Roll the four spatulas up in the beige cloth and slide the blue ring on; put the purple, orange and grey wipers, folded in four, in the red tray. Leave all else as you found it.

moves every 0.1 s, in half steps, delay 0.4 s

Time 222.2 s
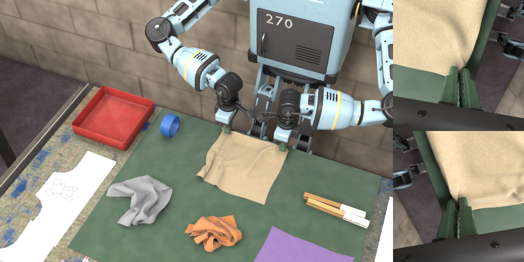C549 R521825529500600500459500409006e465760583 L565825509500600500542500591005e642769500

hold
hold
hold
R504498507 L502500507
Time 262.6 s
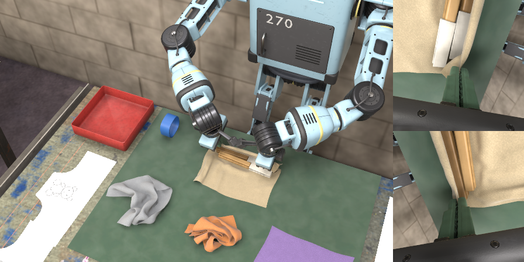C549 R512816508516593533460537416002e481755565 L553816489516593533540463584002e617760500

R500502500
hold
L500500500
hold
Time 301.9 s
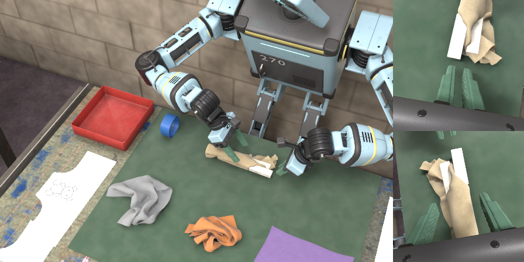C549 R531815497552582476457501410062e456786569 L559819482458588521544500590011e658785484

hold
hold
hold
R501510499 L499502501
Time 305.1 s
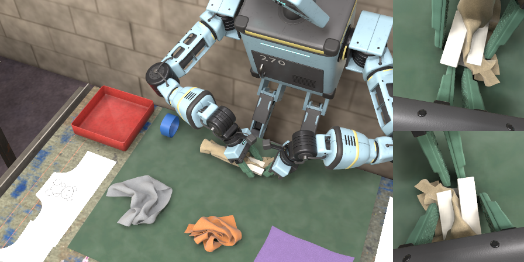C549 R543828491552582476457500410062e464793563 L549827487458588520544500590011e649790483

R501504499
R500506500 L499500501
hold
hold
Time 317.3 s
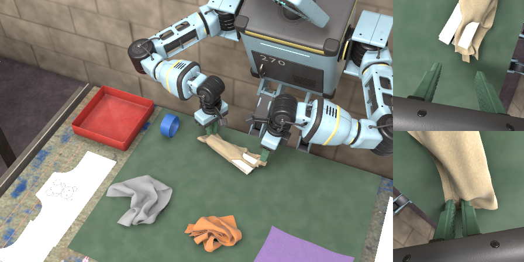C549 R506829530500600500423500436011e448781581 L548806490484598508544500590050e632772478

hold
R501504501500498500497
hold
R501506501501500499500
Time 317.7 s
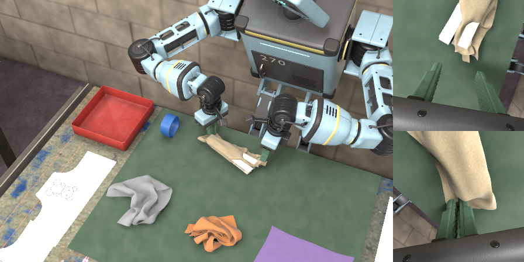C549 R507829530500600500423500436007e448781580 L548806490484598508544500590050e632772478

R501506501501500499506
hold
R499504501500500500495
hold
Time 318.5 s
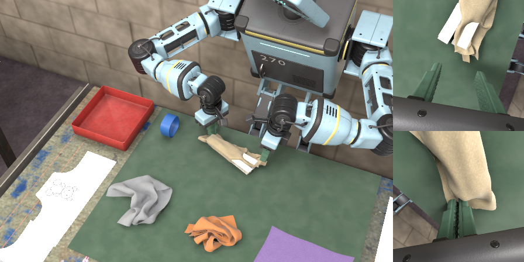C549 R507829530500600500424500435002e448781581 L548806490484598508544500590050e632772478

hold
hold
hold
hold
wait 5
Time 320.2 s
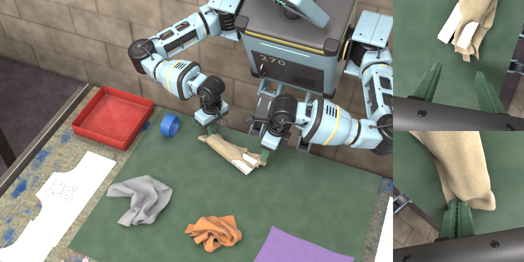C549 R507829530500600500424500435002e448781581 L548806490484598508544500590050e632772478

hold
hold
hold
hold
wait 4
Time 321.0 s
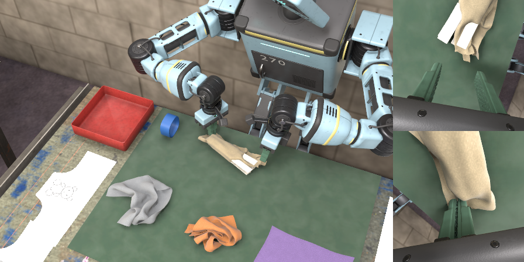C549 R507829530500600500424500435002e448781581 L548806490484598508544500590050e632772478

hold
hold
hold
hold
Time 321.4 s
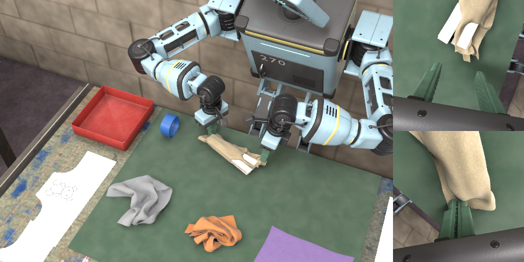C549 R507829530500600500424500435002e448781581 L548806490484598508544500590050e632772478

hold
hold
R500494500
R500484500
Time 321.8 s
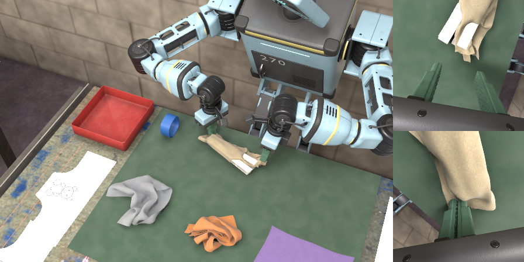C549 R507829530500600500424500435002e448781581 L548806490484598508544500590050e632772478

R499478499
R499476499
R500476497
R500478497
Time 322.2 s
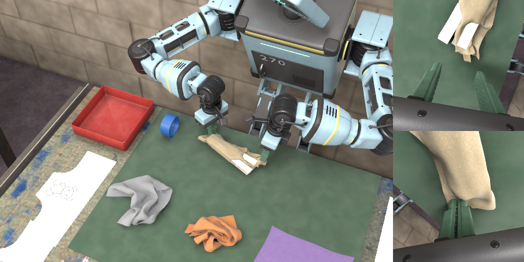C549 R507828530500600500424500435002e448781581 L548806490484598508544500590050e632772478

R499486499
hold
hold
R500500500
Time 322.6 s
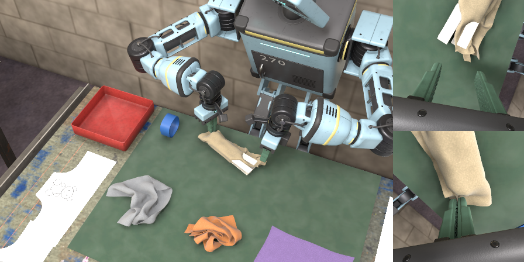C549 R507823530500600500424500435002e448778580 L548806490484598508544500590050e632772478

hold
hold
hold
hold
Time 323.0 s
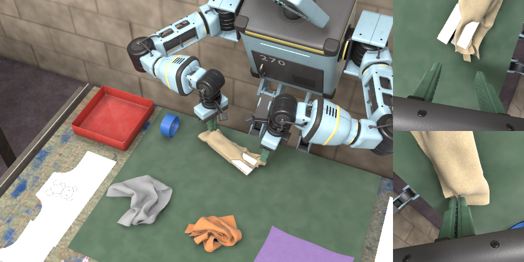C549 R506821530500600500424500435002e448778579 L548806490484598508544500590050e632772478

hold
hold
hold
hold
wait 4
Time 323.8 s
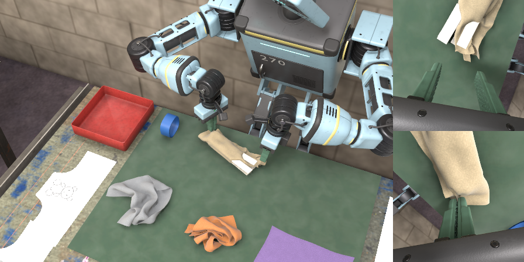C549 R506821530500600500424500435002e448778579 L548806490484598508544500590050e632772478

hold
hold
hold
hold
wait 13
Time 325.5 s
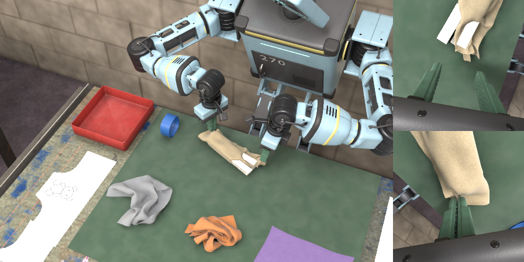C549 R506821530500600500424500435002e448778579 L548806490484598508544500590050e632772478

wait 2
R498490496
R497480492
R495476490
R495478490
R495478490
R495478490
R494482486e501484493
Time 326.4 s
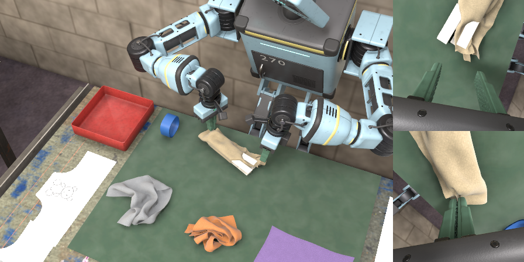C549 R506819529500600500424500435002e448777579 L548806490484598508544500590050e632772478

R492488482
R489490479
R489488479
R491488480
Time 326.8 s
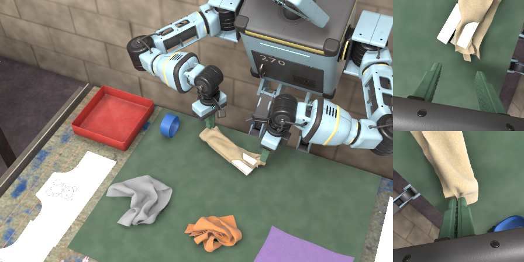C549 R505814527500600500424500435002e448774577 L548806490484598508544500590050e632772478

R492490482
R494494489
hold
hold
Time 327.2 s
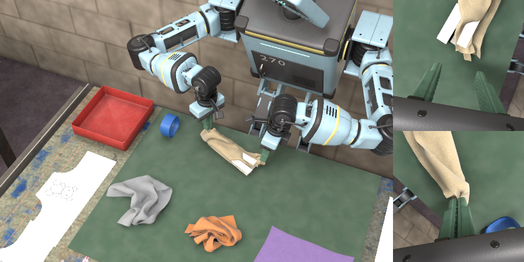C549 R503812522500600500424500435002e449772576 L548806490484598508544500590050e632772478

R500500500
hold
R498502493
R497506480
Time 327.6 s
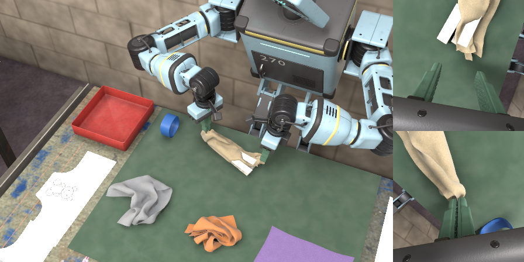C549 R502810520500600501424500435002e449771575 L548806490484598508544500590050e632772478

R495510470
R493512469
R492510471
R495510470
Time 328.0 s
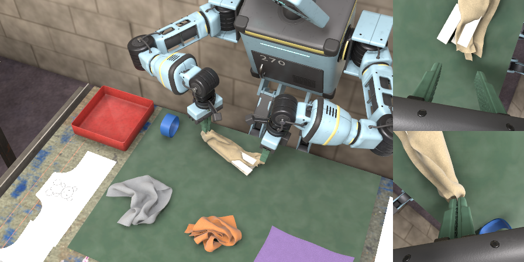C549 R501810518500600500424500435002e450771574 L548806490484598508544500590050e632772478

R496512472
R498516473
R499520475
R501520476
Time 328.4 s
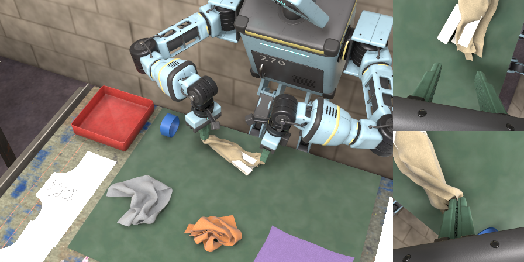C549 R500813512500600501424500435002e452772571 L548806490484598508544500590050e632772478

R502520477
R501520476
R501520479
R501524482
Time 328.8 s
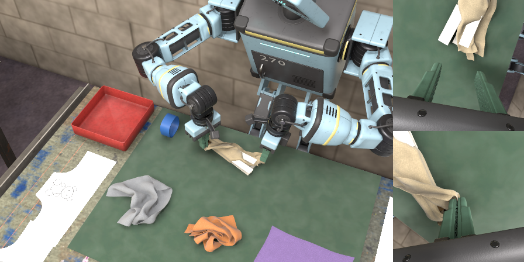C549 R500817506500600501424500435002e454774568 L548806490484598508544500590050e632772478

R501526484
R502526486e507504493
R501520487
hold
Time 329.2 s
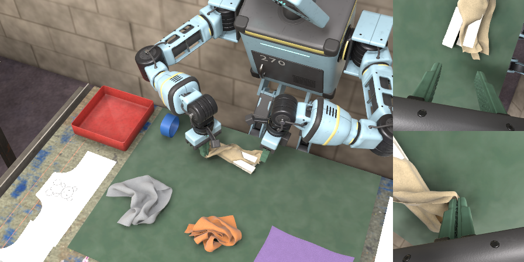C549 R500820502500600501424500435002e457776565 L548806490484598508544500590050e632772478

hold
hold
hold
hold
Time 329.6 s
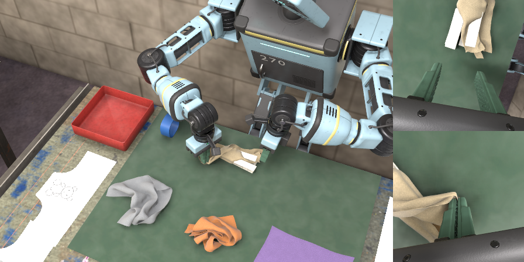C549 R500826498500600501424500435002e458777563 L548806490484598508544500590050e632772478

R500498497500500500514
R500498497500500500515
R499498499
R499496499500500500504
R497480503
R497466509500500500505
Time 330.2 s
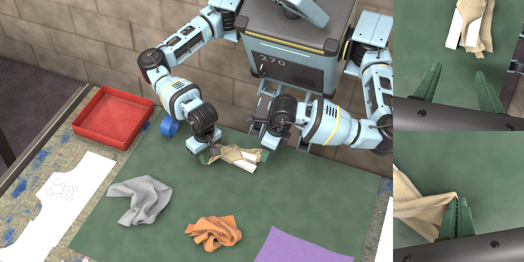C549 R500826498500600500424500435006e458777563 L548806490484598508544500590050e632772478

R498460511
R498464514
R498474528499498499500
R502486545497496494500
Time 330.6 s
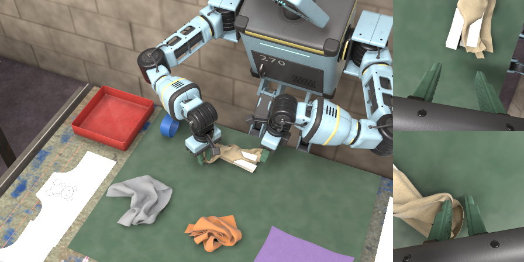C549 R500824498500600500424500435021e458776563 L548806490484598508544500590050e632772478

R503492552497496494500
R503492552496496496503
R505490551496494496500
R503492552497494497500
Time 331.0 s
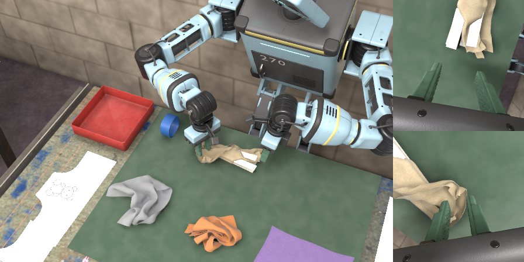C549 R499816502500600500424500435026e456773565 L548806490484598508544500590050e632772478

R502492551497496497500e479494540
R503492547497496497500e480492539
R502496530
R502500510501500499500
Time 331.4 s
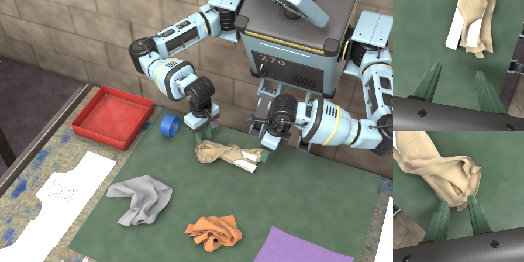C549 R500814514504600496427500432029e450774575 L548806490484598508544500590050e632772478

hold
hold
R501500490501490501507
R504502479503480503512
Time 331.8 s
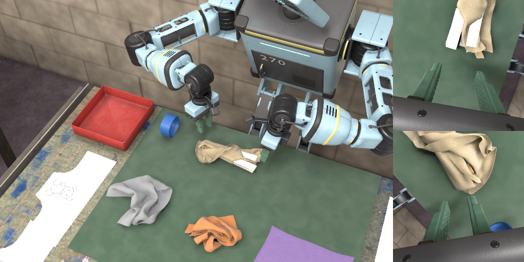C549 R501813523505600494429500430029e446773582 L548806490484598508544500590050e632772478

R503504473502478504500
R503504476503478506505
R504502479503478506500
R503502476503476506505
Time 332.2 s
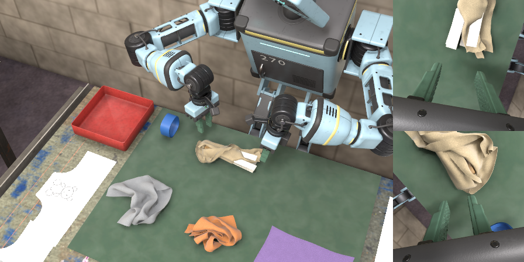C549 R501813523506600495429500430029e446773581 L548806490484598508544500590050e632772478

R503502476503478503500
R505502477503480503500
R502502486502486504500
hold
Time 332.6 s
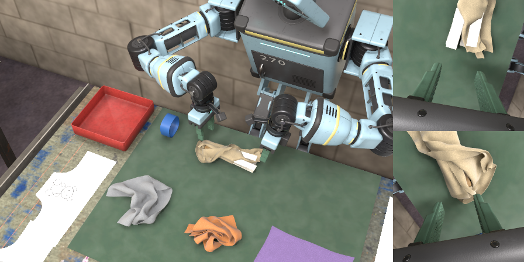C549 R502813517503600498444500417046e450773575 L548806490484598508544500590050e632772478

hold
hold
hold
R497508503500500500489
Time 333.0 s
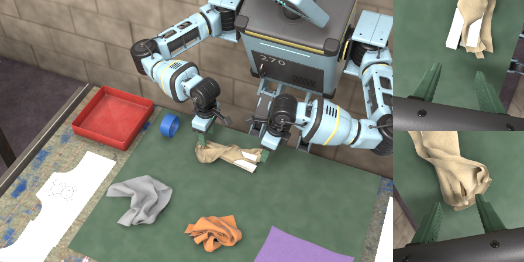C549 R502814512500600501457501410051e453773570 L548806490484598508544500590050e632772478

R495518506500500500478
R492522509
R492520509
R496516504
R499514501
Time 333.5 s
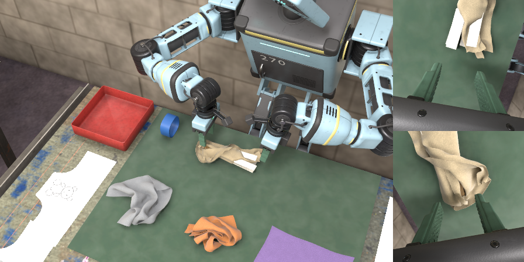C549 R502815513499600501457500410042e452773570 L548806490484598508544500590050e632772478

R500512500
R500512500
R500512500
R500512500
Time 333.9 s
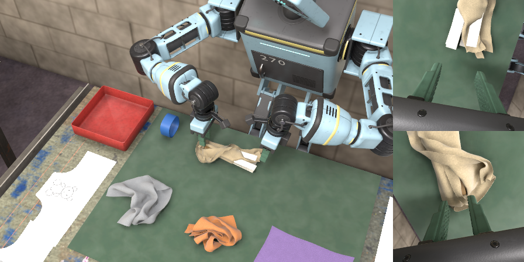C549 R501819514500600501457500410029e451775573 L548806490484598508544500590050e632772478

R500508500
hold
hold
hold
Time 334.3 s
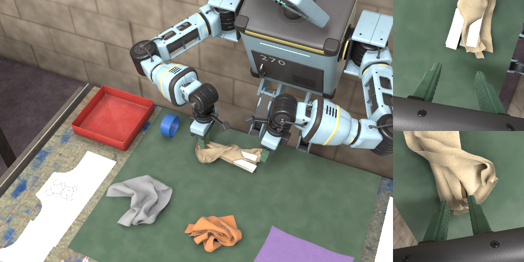C549 R501821514500600501457500410029e451776573 L548806490484598508544500590050e632772478

R500500500500500500494
hold
hold
hold
R499500501500500500496
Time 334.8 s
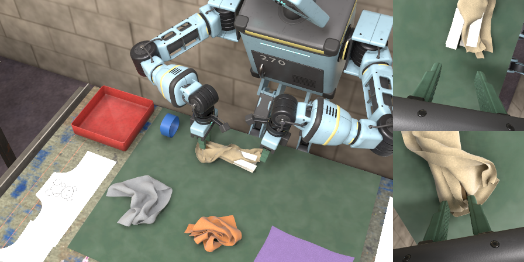C549 R501823514500600501457500410029e451777573 L548806490484598508544500590050e632772478

hold
hold
hold
R501500501500500500496
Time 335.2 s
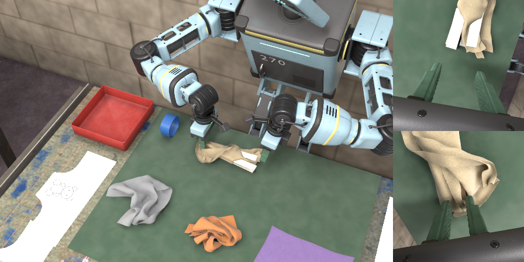C549 R501823514500600501457500410023e451777573 L548806490484598508544500590050e632772478

hold
hold
hold
R500500500500500500496
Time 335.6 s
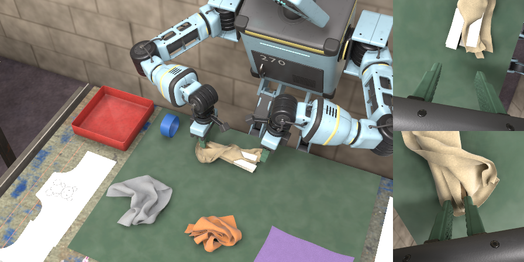C549 R500823514500600501457500410019e451777573 L548806490484598508544500590050e632772478

hold
hold
hold
R500500500500500500497
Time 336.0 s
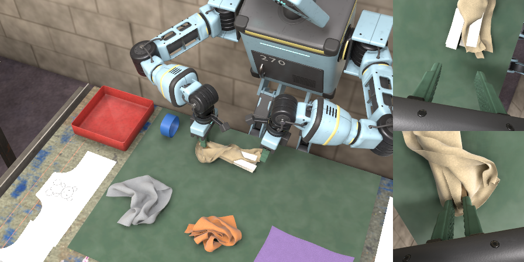C549 R501823515500600501457500410011e451777573 L548806490484598508544500590050e632772478

hold
R501500501
hold
hold
hold
